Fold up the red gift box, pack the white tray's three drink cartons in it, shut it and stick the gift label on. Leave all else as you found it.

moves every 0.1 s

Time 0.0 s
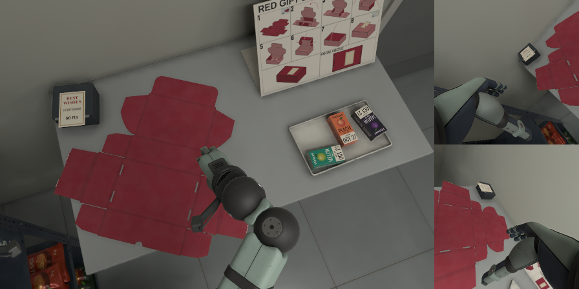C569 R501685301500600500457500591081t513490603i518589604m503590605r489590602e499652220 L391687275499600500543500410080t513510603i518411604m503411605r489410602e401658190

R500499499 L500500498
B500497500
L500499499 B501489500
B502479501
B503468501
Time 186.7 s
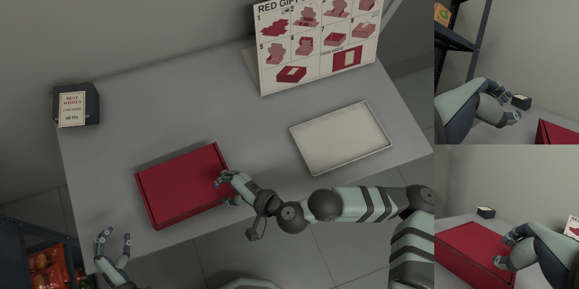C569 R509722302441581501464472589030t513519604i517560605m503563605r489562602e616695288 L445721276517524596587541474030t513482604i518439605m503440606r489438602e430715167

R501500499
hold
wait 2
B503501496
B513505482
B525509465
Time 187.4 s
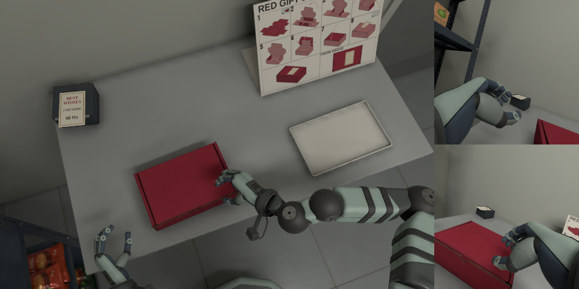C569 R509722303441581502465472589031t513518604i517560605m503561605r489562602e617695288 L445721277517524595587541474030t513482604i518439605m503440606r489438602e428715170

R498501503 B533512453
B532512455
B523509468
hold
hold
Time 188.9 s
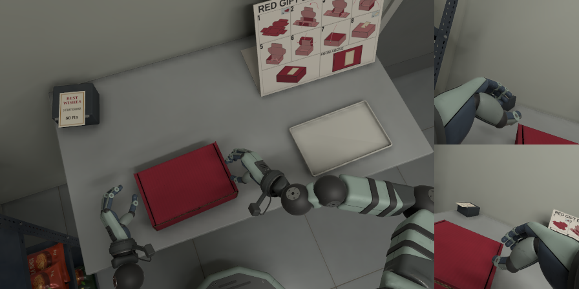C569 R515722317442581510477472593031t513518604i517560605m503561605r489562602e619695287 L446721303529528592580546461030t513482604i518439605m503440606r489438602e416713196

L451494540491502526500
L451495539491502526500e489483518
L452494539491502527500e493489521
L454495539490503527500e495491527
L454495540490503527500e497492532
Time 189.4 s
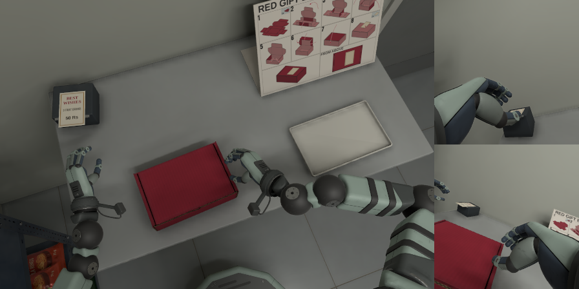C569 R515722317442581510477472593031t513518604i517560605m503561605r489562602e619695287 L422719328513548587546574452030t513482604i518439605m503440606r489438602e412704208

L455495539491502527500
L455496539491502527500
L458496537491502525500
L473496524494501516500
L488497511497501508500
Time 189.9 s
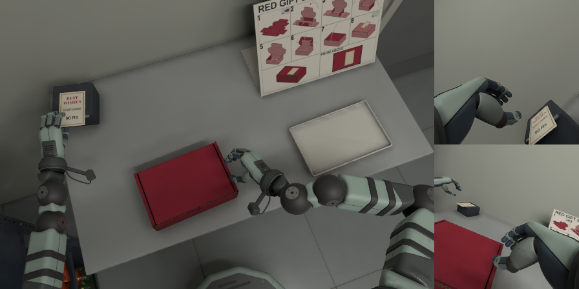C569 R515722318442581510477472593031t513518604i517560605m503561605r489562602e619695287 L402718350492557582509582443030t513482604i518439605m503440606r489438602e415699227

hold
hold
hold
hold
L502516496
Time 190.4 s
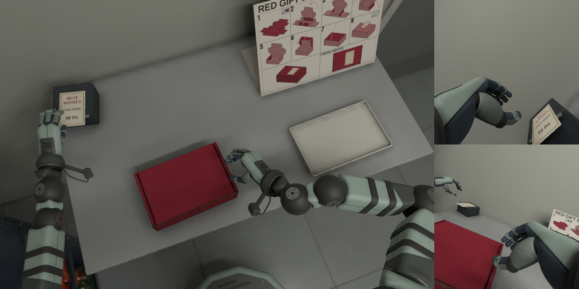C569 R515722317442581510477472593031t513518604i517560605m503561605r489562602e619695287 L401718351491558581507582443030t513482604i518439605m503440606r489438602e415699228

L503532493e510519501
L503538493e512521505
L502534496
L501525501
L500517506
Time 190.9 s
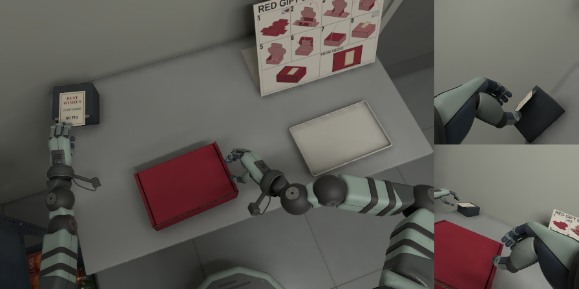C569 R515722317442581510477472593031t513518604i517560605m503561605r489562602e619695287 L401734349491558581507582443030t513482604i518439605m503440606r489438602e421707231

L499509511
L498502514
L497499515
L497499513
L499499507
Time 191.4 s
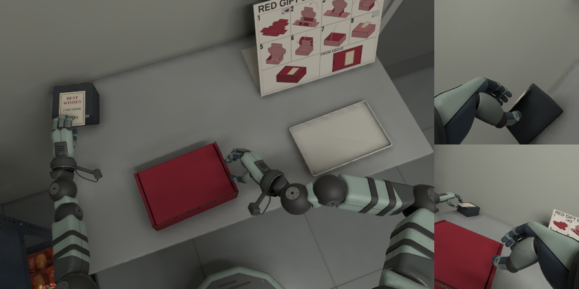C569 R515722318442581510477472593031t513518604i517560605m503561605r489562602e619695288 L400737357491557581507582443030t513482604i518439605m503439606r489438602e429708242

hold
hold
hold
hold
hold
hold
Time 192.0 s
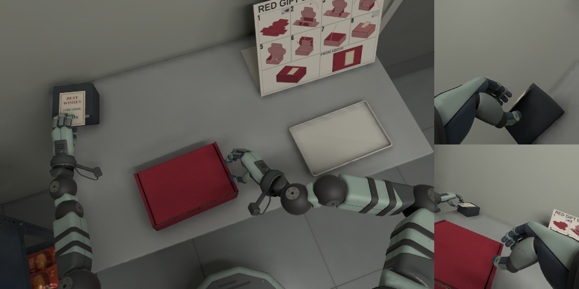C569 R515722318442581510477472593031t513518604i517560605m503561605r489562602e619695287 L400737357491557581507582443030t513482604i518439605m503439606r489438602e430708243

hold
hold
L500498499t500497500i500504500m500504499r500504500
L499499500t500496500i500505500m500506499r500505500
L500499501t500496500i500505500r500505500
L499499501t500496500i500505500m500505500r500505500
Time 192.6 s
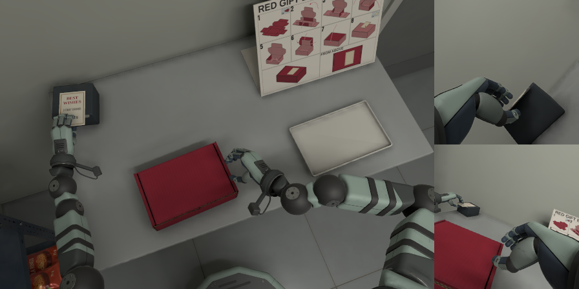C569 R515722318442581510477472593031t513518604i517560605m503561605r489562602e619695287 L399737358491557581507582443021t513478604i518444605m503445605r489443602e432707245

Li500505500m500504500r500505500
L501498499t500497500i500505500m500504500r500505500
Lt500497500i500505500m500504500r500505500
Lt500496500i500505500m500504500r500505500
Lt500496500i500506500m500504500r500505500
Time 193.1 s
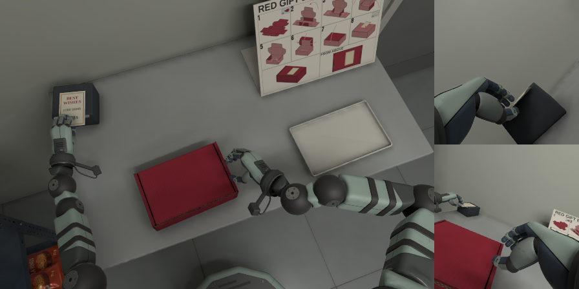C569 R515722317442581510477472593031t513518604i517560605m503561605r489562602e619695287 L399737359491557581507582443010t513474604i518451606m503451605r489451602e433707246

Lt500496500i500506500m500504500r500506500
Lt500496500i500506499m500504500r500506500
Lt500496500m500505500
Lt500495500i499501499m500504500
Lt500499500i499501500m501500500r500502500
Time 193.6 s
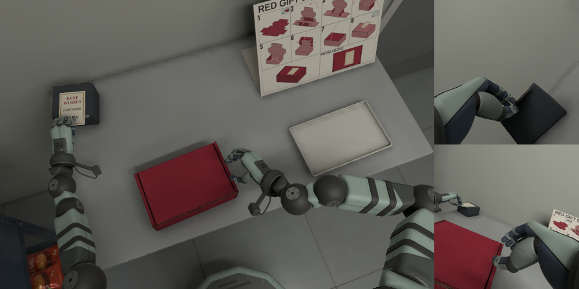C569 R515722317442581510477472593031t513518604i517560605m503561605r489562602e619695287 L399737359491557582507582443003t513471605i518456605m503456606r489457603e433707246

L502497496t501493498i499504499m500501499r500504500
L502496492t501489496i499507498m500503498
L503494489t502486494i499509496m500504497r501504498
L504491485t502488495r502506497
L504488482t502488496i500510496m501505498r502507497
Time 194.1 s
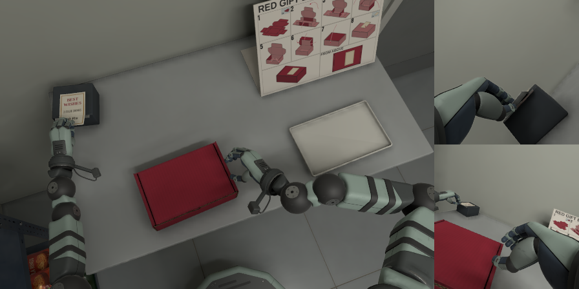C569 R515722318442581510477472593031t513518604i517560605m503561605r489562602e619695287 L400735355491558581507582443000t513467603i517457605m503458603r490459603e426707239

L504485482r501504498
L504479486t501489496m500502500
L503473489e486490478
L503465490t500490496m500503499r500499500
L503459490
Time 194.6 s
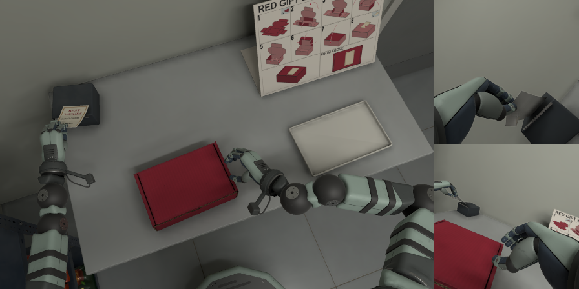C569 R515722318442581510477472593031t513518604i517560605m503561605r489562602e619695287 L400721348491558581507582443000t513467604i518458605m504458605r490462601e416702227

L503455492
L502456495
L501468498
L501481500
L501491500
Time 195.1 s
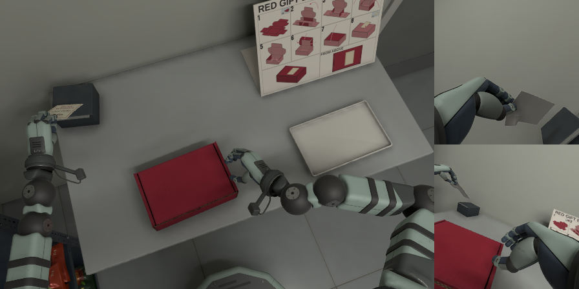C569 R515722318442581510477472593031t513518604i517560605m503561605r489562602e619695287 L401705346491558581507582443000t513467604i518458605m504458605r490462601e410693222

hold
hold
R521496509501501502500
R537494519501501504500
R531495514
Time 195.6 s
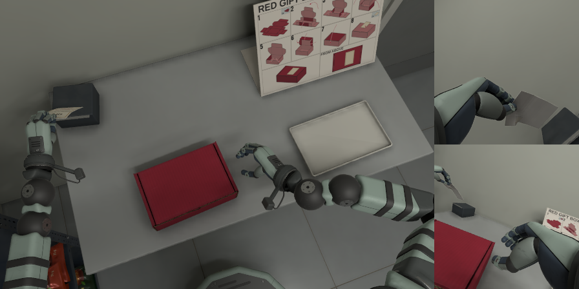C569 R525721321440579511479470593031t513518604i517560605m503561605r489562602e628692282 L401705346491558581507582443000t513467604i518458605m504458605r490462601e410692222

R513498505501500502500
hold
hold
hold
hold
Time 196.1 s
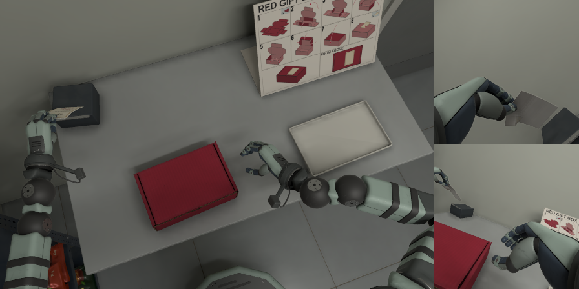C569 R526721322439578512479470593031t513518604i517560605m503561605r489562602e631691279 L401705346491558581507582443000t513467604i518458605m504458605r490462601e410692222

B498497504
B492487516
B484473532
B477461547
B473454554
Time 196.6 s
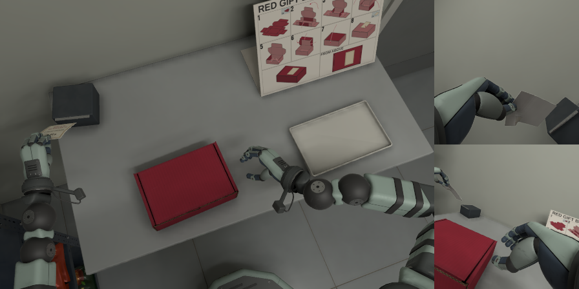C569 R526721317438578505469470590031t513518604i517560605m503561605r489562602e635691284 L399705328482558580513582444000t513467604i518458605m504458605r490462601e419692209

B472452556
B475457550
B481467540
B489481524
R495500500500500499500
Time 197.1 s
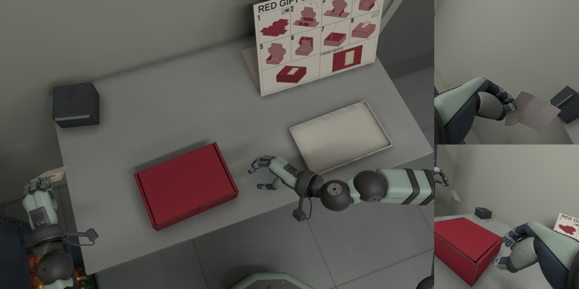C569 R531721311437578496457469585031t513518604i517560605m503561605r489562602e642691296 L404704304471558576520582446000t513467604i518458605m504458605r490462601e442692187

hold
hold
hold
hold
hold
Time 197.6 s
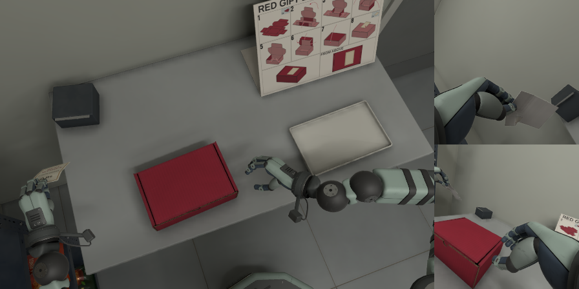C569 R529720311438578497457469585031t513518604i517560605m503561605r489562602e641691296 L402705304471558577520582446000t513467604i518458605m504458605r490462601e442692186

hold
hold
hold
hold
R495499506504489495500 L527499497499500500500
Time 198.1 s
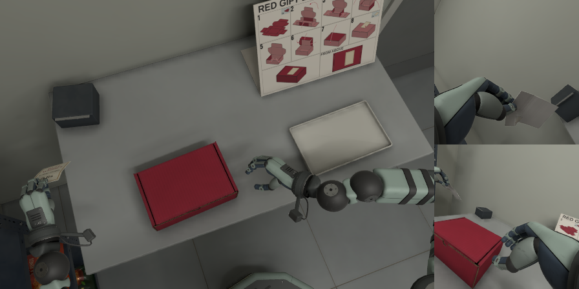C569 R529721311439579496455469584031t513518604i517560605m503561605r489562602e641691296 L403705304471558576521582446000t513467604i518458605m504458605r490462601e442692186

R489498513507478490500 L554499496498499499500t499490496i499507497m500504498r499499500
R486498517509474487500 L565500496497499499500
R485498517509474487500 L563499497497499500500e503508502
R485498516509474488500 L563500496497500500500e505511507
R485498515508474488500 L563501495497500499500e506510512
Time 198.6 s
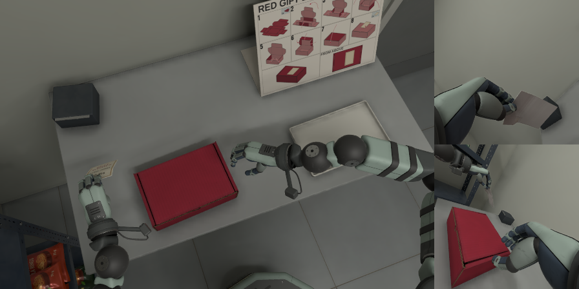C569 R521720318458590487419470551031t513518604i517560605m503561605r489562602e630687303 L434705306471562573523579443000t513467604i518458605m504458605r489461601e443695185

R484498515508474487500 L563500495497499499500e508511518
R484498515509474487500 L563500496497499499500e512514524
R484499515509473488500 L563500496496499499500e516516529
R484499515509473488500 L563500496496499499500e521517534
R484499514509474487500 L563500496497499499500e527515541
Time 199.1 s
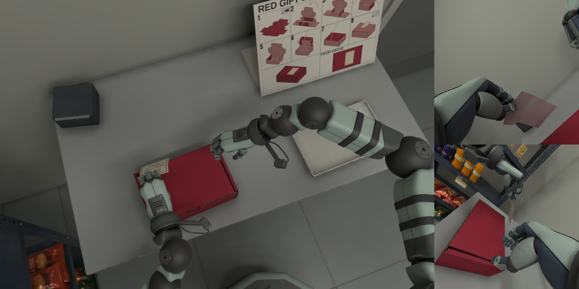C569 R511721327487599491401486495031t513518604i517560605m503561605r489562602e606677309 L470706309472567568526574438000t513467604i518458605m504458605r489461601e448702199

R485499513509475488500 L560500496498499499500e532509547
R488499511507480490500 L549501497498500500500e531500545
R493499508505486493500 L535501499498500500500e523489537
R497498503503493497500 L518501501
R500499500502498499500 L506501502
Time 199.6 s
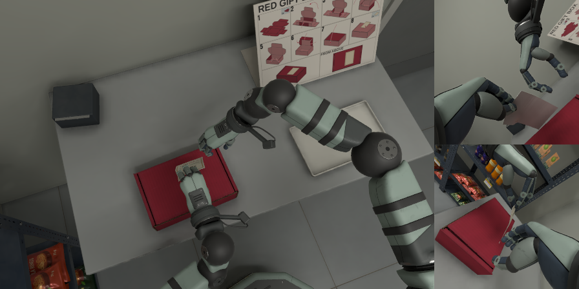C569 R506720331500600500405499467031t513518604i517560605m503561605r489562602e583664306 L489707311473570566527572436000t513467604i518458605m504458605r489461601e458701220

L501501501500499500500
hold
hold
hold
hold
hold
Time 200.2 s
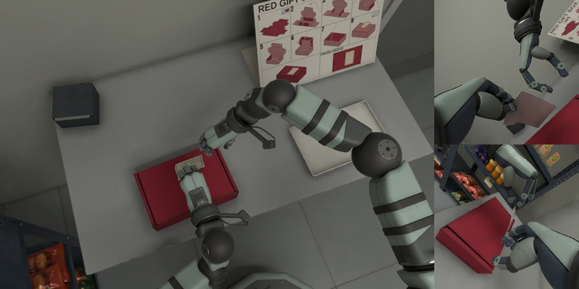C569 R507720331500600500405500468031t513518604i517560605m503561605r489562602e583664306 L489707312472570566527572436000t513467604i518458605m504458605r489461601e458701220

R501499497 L501499497
hold
hold
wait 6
Le498495501
L502499498e494481505
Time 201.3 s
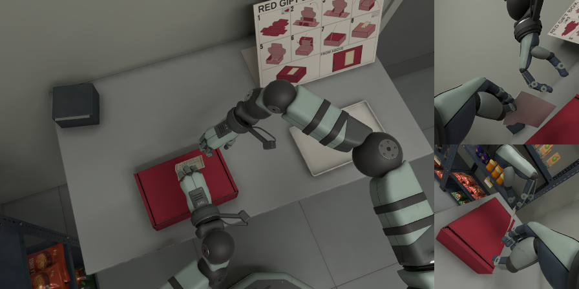C569 R507720331500600500405500468031t513518604i517560605m503561605r489562602e583664306 L489707312472570566527572436000t513467604i518458605m504458605r489461601e458700221

Le492470507
Le492468506
Le493468505
Le495472503
L502499497e496475502
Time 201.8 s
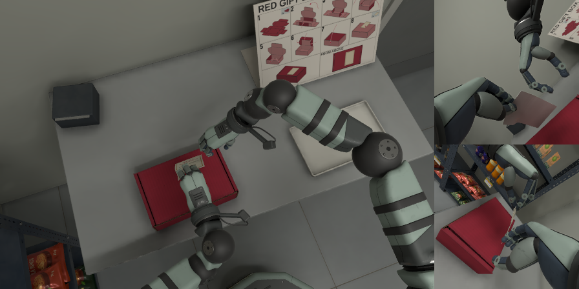C569 R507720331500600500405500468031t513518604i517560605m503561605r489562602e583664306 L489707312472570566527572436000t513467604i518458605m504458605r489461601e454682224

Le497479500
Le496482499
Le496484498
Le497487497
R500499498 L502501499500500501500
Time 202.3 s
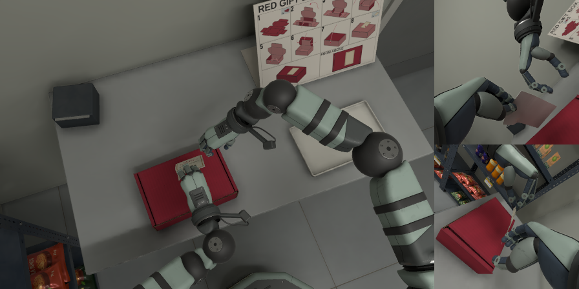C569 R507720331500600500405500468031t513518604i517560605m503561605r489562602e583664306 L489707312471570566527572436000t513467604i518458605m504458605r489461601e453670224

L502507503499498505500
L502513505498497507500
L503515504498497506500
L503514500499498504500
L503512493
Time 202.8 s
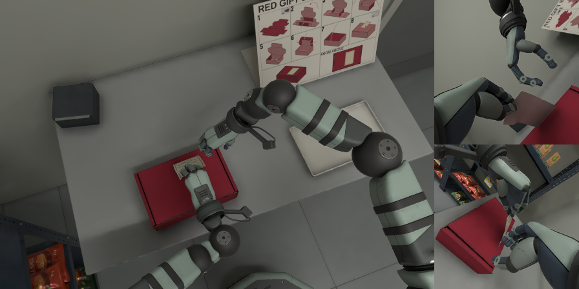C569 R507720331500600500405500468031t513518604i517560605m503561605r489562602e583664306 L489714314463569562523572434000t513467604i518458605m504458605r489461601e458668230

L504512487
L505513484
L505515484
L504516486
L504517488
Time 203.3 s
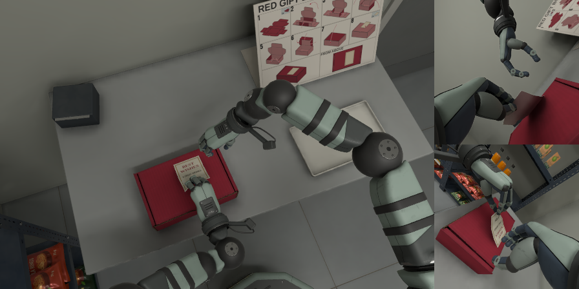C569 R507720331500600500405500468031t513518604i517560605m503561605r489562602e583664306 L492721308462569562523572434000t513467604i518458605m504458605r489461601e467661237

L503517489
L502517490
L502515491
L502514493t499491497i499508497
L501509495
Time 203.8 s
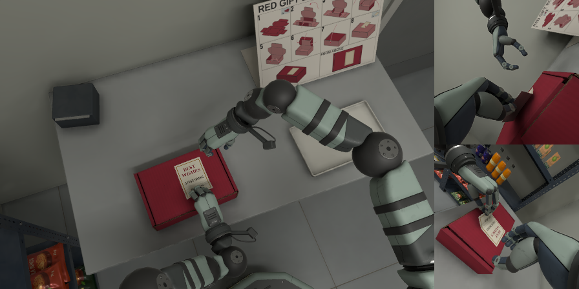C569 R507720331500600500405500468031t513518604i517560605m503561605r489562602e583664306 L493729304462569562523572434000t513467604i518458605m504458604r489461601e475661243

L500505497
L500502498
Lt499489496i500507497m500502499r501501500
hold
hold
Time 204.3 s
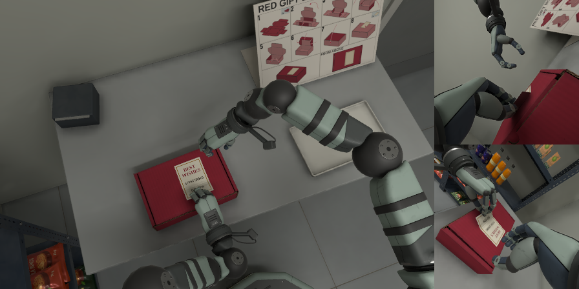C569 R507720331500600500405500468031t513518604i517560605m503561605r489562602e583664306 L493731303462569562523572434000t513468604i519459605m504459604r490460602e475661243

R483506493 L500499499t499493497i499504498m500501499
R466513488 L500498499t500498500i499501500m500501500
R458516485 Lt500501500i500499500m500499500r500499500
R460516485500500500500 L499498499i500499500
R471519489 L500498499t500501500i500498500m500498500r499498500
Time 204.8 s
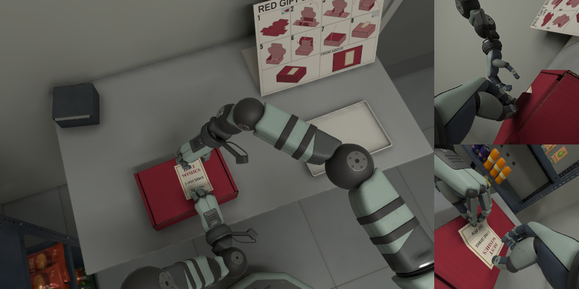C569 R492727324500600500405500467031t513517604i517560605m503561605r489562602e570667301 L493731303462569562524572434000t513470605i518459605m503458604r490460602e475661243

R483521493 L500498499t500501500i500495501m500498500
R493520496 L500498499t499503499i500493500m500496500r500496500
R499518497e491513496 L500497499t499508500i501488499m500490501r500493500
R502513498e493511497 L501497499t499512499i500486499m500487501r500485501
R502510498e495508497 Lt499515499i500486500m500487501r500487500
